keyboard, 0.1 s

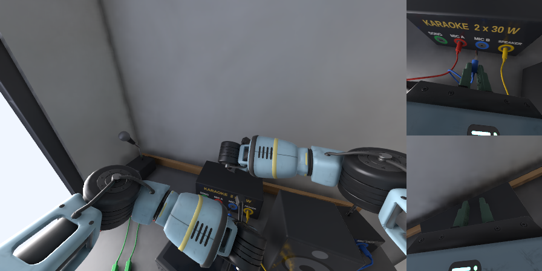R 166 419 484, 38 73 57, 83 0 -55, 24. L 98 511 290, 1 73 69, 92 26 -28, 14. Base. Camera 1363, 0 48 88, 100 0 0

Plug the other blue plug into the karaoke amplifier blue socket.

R> f4 w1 L> d2 f2 w1 x14
